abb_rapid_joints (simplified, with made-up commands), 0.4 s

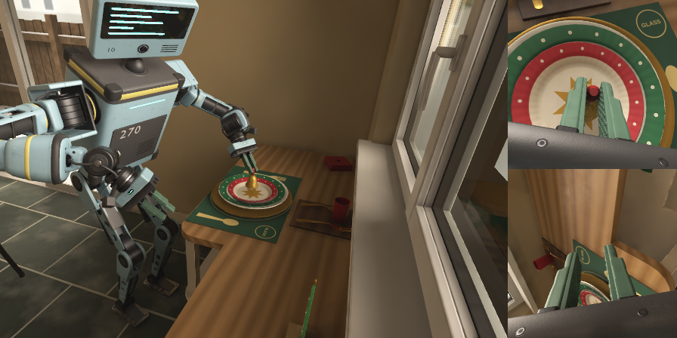R joints 128 77 -109 124 71 -39 -66, 523 -294 188, 61 37 -70, -60 -37 -71, 26. L joints 73 48 -56 127 -146 76 49, 525 174 127, 64 -21 -74, -31 -95 0, 14. Torso joints 399. Base. Camera 1052 -787 670, -43 79 -44, 86 50 5
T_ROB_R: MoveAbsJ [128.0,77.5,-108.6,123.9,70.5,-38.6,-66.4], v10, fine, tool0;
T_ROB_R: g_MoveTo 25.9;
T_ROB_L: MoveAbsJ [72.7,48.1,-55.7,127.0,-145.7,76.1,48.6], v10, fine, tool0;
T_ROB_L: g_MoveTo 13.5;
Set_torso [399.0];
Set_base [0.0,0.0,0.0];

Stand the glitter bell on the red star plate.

T_ROB_L: MoveAbsJ [69.4,48.1,-56.9,124.9,-149.3,71.8,48.0], v80, fine, tool0;
T_ROB_L: g_MoveTo 0.2;
